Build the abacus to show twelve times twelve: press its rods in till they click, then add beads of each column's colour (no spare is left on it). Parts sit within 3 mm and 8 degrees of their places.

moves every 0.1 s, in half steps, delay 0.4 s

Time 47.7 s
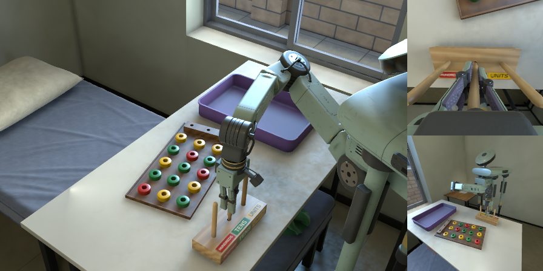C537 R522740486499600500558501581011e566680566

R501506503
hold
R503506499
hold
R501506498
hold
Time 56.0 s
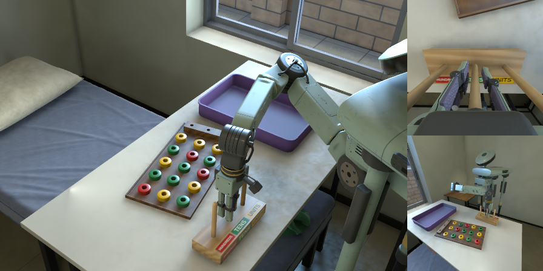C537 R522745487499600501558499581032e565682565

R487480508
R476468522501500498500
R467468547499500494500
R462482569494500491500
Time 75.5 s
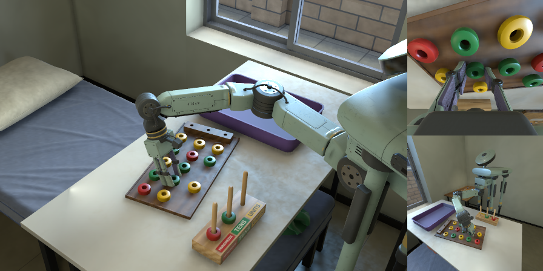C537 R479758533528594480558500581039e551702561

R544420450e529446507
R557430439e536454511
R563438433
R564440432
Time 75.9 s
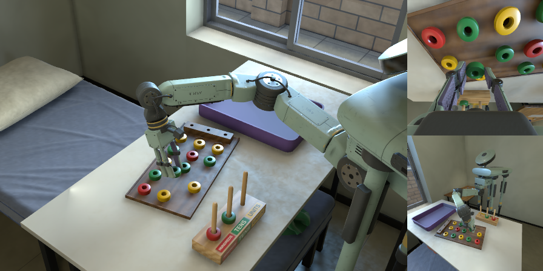C537 R481745531527594480558500581039e552694560

R562438431e524474506
R562438431
R562440431
R563442429
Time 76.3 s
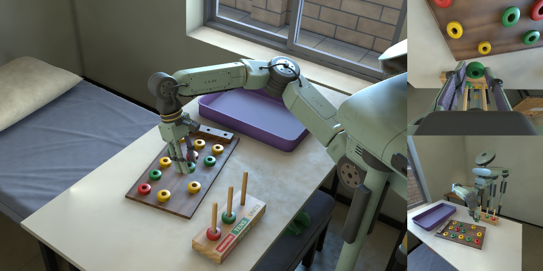C537 R491732520527594481558500581039e559683562

R567458427
R568478425e510488499
R557502439e503500502
R538514456
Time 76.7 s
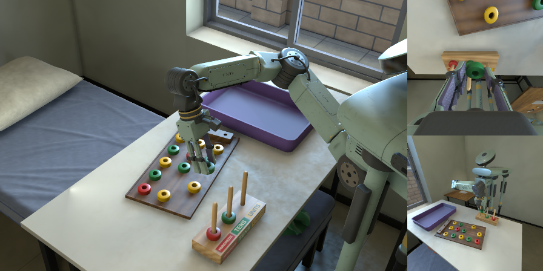C537 R507717503527594481558500581039e565676562

R519512479498500499500
hold
R501500498
hold
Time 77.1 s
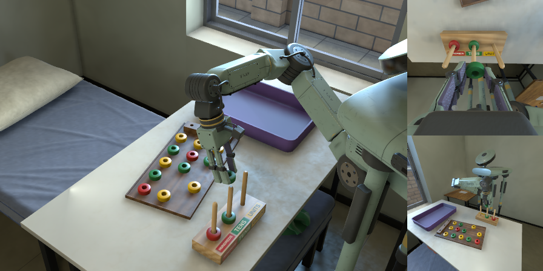C537 R520714489528594481558500581039e567673562

R500500500
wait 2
R498512499
R497526501
R499538502
R500546500
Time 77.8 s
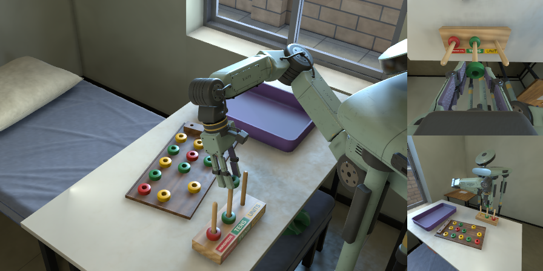C537 R521715487528594480558500581039e567673562

R500564500
R500578500
R500586500e495532511
R500578500
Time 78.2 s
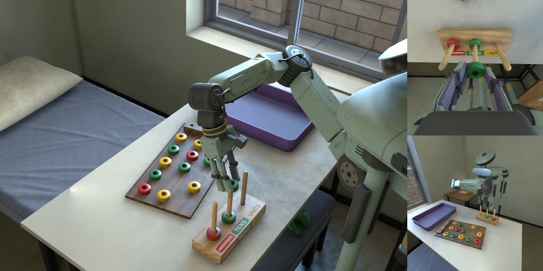C537 R521720487528594480558500581039e566675563

R500560500
R499538502
R500518500
R500506500
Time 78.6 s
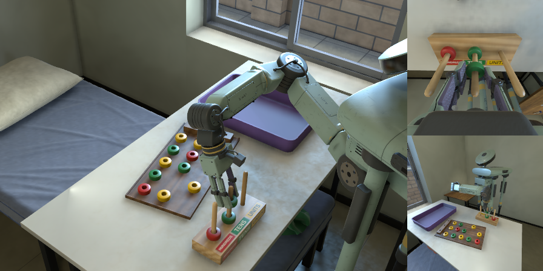C537 R521736487528594480558500581039e565682565

hold
hold
R500500500500500500511
hold
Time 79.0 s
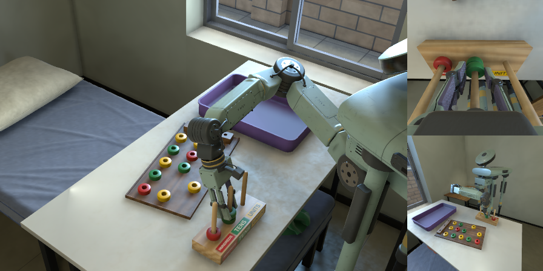C537 R521745487528594480558500581039e564686566

hold
hold
hold
hold
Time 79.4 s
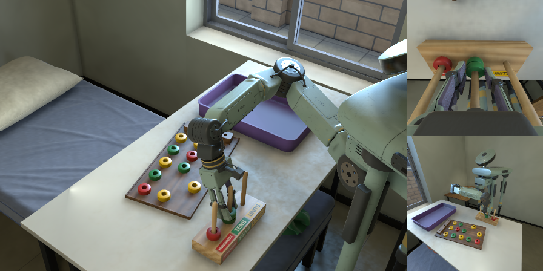C537 R521745487528594480558500581042e564686567

R491490506
R476472518
R461468541
R451478568
R445496588e511508509
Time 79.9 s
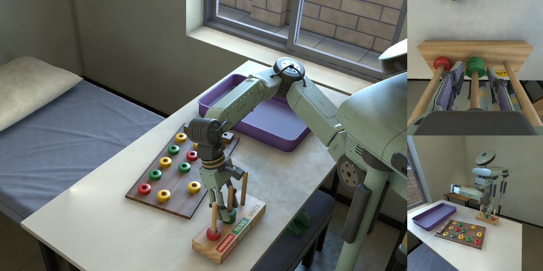C537 R521745487528594480558500581050e564686567

R448510598e511510509
R451518601
R451522601
R452522600
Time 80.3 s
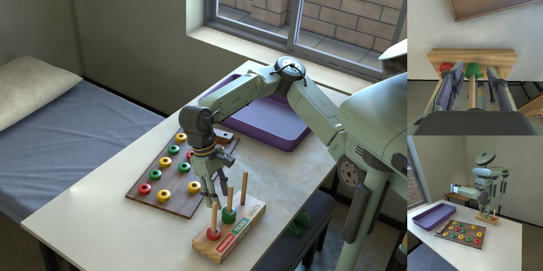C537 R515740494528594480558500581050e565686567

R452524603
R452522600
R452522600
R458520587e480502487
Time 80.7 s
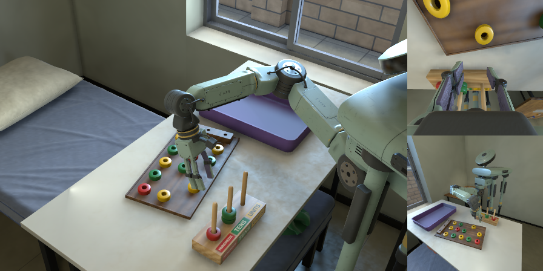C537 R504742514528594479558500581050e566690569

R468516567e479486484
R479508543e487482487
R491502518
hold
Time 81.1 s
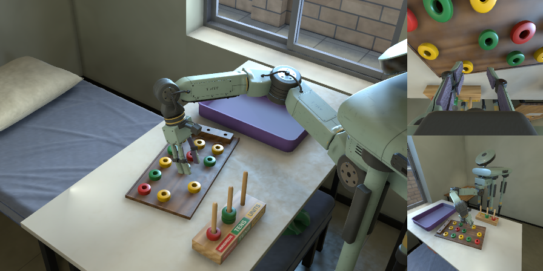C537 R492747539528594479558501581050e563695568

hold
hold
hold
R499518497
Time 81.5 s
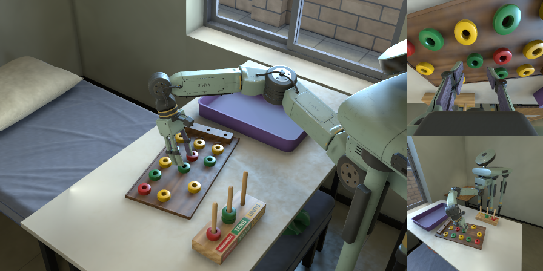C537 R487749549528594479558500581050e560693566

R499534497
R501540498
R500534500
R500520500
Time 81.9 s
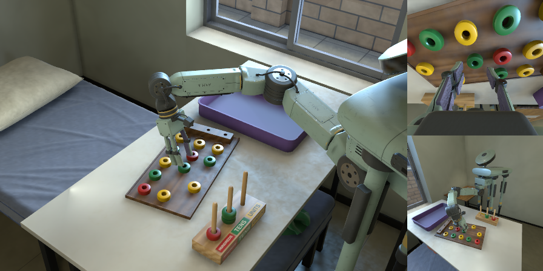C537 R487750549528594480558500581050e560693566

hold
hold
hold
R500500500502500501460
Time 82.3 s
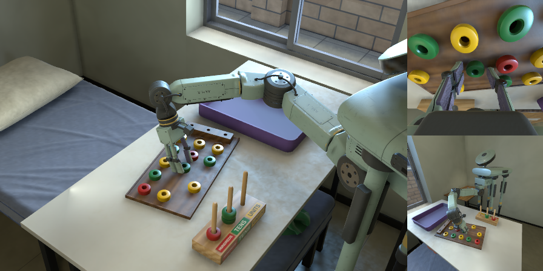C537 R487757548528594480558500581050e560696567

R500500500500500500460
R500500500500500500460
R500500500500500500460
R500500500500500500490
R500500500500500500490
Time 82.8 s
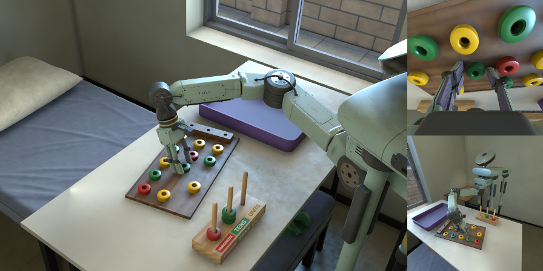C537 R487758548528594481558500581048e560697567

R500500500500500500490
hold
R500488500
R500464500
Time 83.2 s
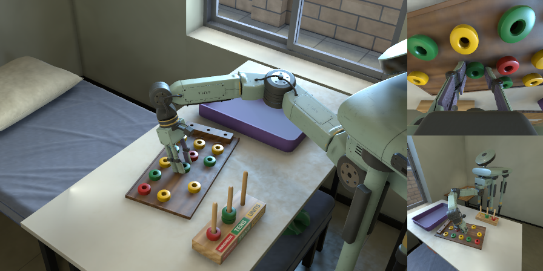C537 R487758548528594480558500581039e560697567

R504438491
R513418477
R526420457
R535432435
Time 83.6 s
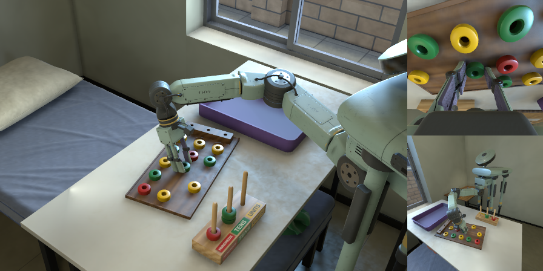C537 R487757548528594480558500581039e560696567

R543442423e526456500
R545446420e524458499
R546446418e521462497
R545448417e516464494
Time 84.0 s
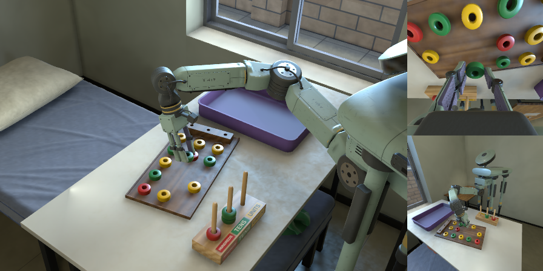C537 R491740542527594481558500581039e563689566

R545448417e514464490
R544448419e509470489
R545448417e499490494
R545448417e494492494
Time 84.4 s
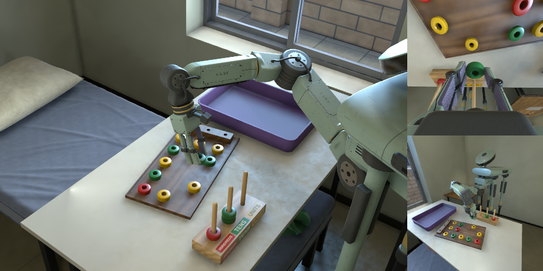C537 R499730527527594481558500582039e568680566

R546460415e492490490
R548480412e483508494
R543498423e479516496
R531512441
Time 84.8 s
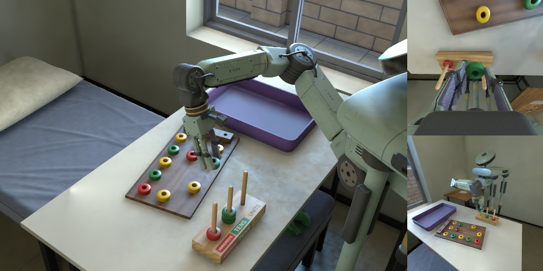C537 R509719509527594481558500581039e570674564

R520514463
hold
hold
hold
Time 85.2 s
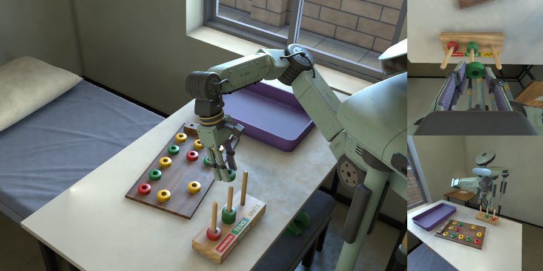C537 R519714492527594481558499582039e568674563

hold
hold
R500512500
R497524501
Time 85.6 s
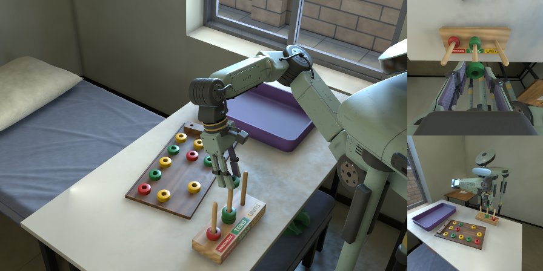C537 R521715487528594480558500581039e566674562

R497532501
R500536500
R500552500
R500568500e498526511
R500574500e498526511
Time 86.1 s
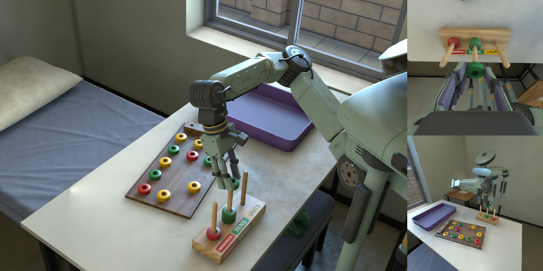C537 R521717487528594480558500581039e566675563

R500570500
R500552500
R500532500
R500514500
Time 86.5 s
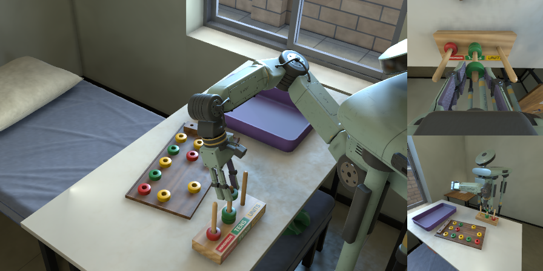C537 R521729487528594480558500581039e565680565

R500504500
hold
hold
R500502500500500500510
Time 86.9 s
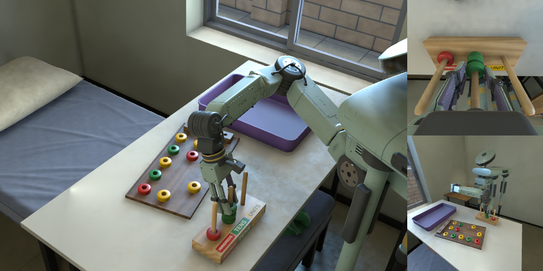C537 R521740487528594480558500581039e564685566

hold
hold
hold
hold
hold
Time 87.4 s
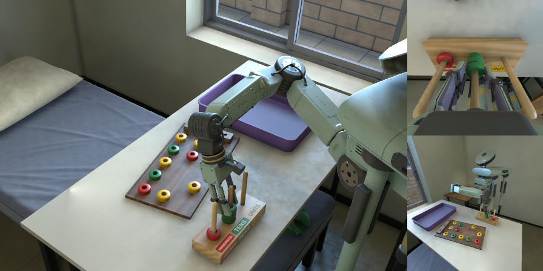C537 R521741487528594480558500581039e564685566

R492490505
R480476516
R472470536
R468476563
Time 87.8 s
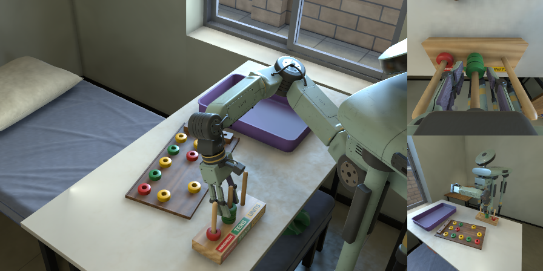C537 R521741487528594480558500581049e564685566

R471492584
R481512595e537510524
R488524602
R491526602
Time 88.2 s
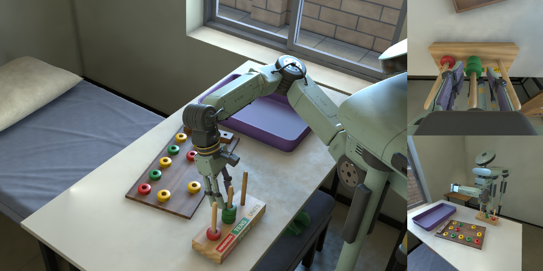C537 R517737491528594480558500581049e565685566

R490524599
R490526599
R489526601
R490526599e523496508
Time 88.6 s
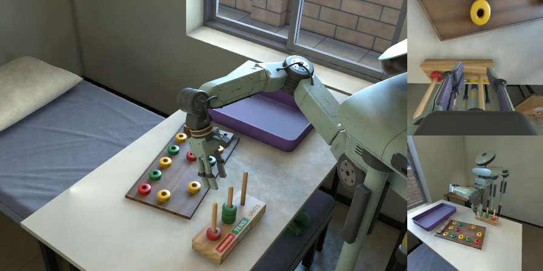C537 R512739513528594480558500581049e572687571

R492526597e518480502
R492522597e512492503
R489520586e507508504
R493518565
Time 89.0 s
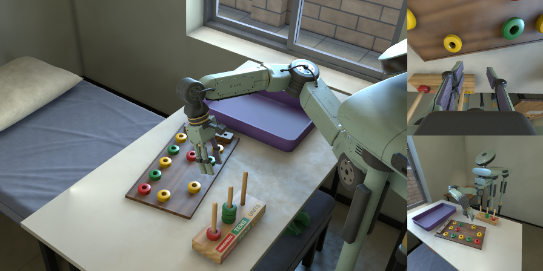C537 R510744534528594479558501581049e578693575

R496510538
hold
hold
hold
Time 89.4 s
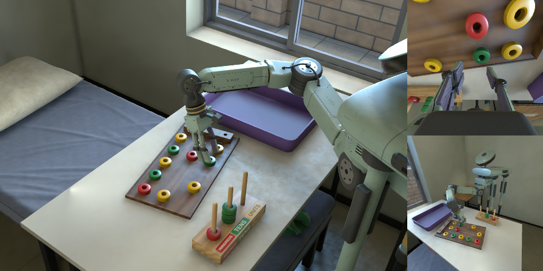C537 R509748552528594479558500581049e581692576

hold
hold
R500516500
R500534500
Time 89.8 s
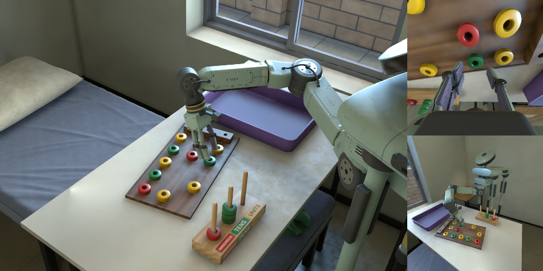C537 R508750557528594480558500581049e581693577

R500540500
R500534500
R498520499
hold
R500500500
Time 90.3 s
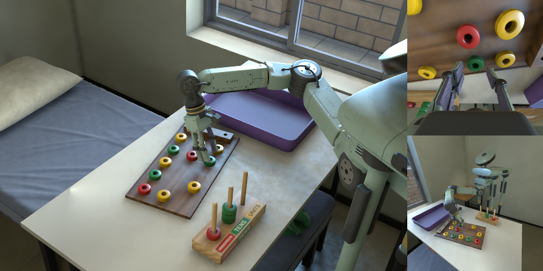C537 R508753557528594480558500581049e581694577

hold
R500500500500500500460
R500500500500500500460
R500500500500500500460
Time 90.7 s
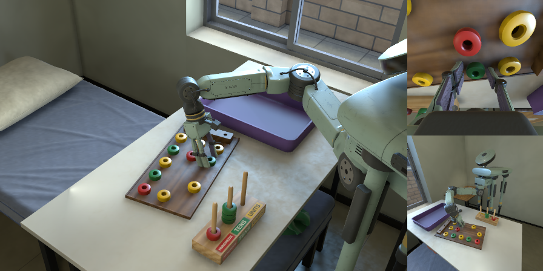C537 R508758557528594480558500581049e581697577

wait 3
R500500500500500500460
R500500500500500500490
R500500500500500500490
R500500500500500500490
R500496500
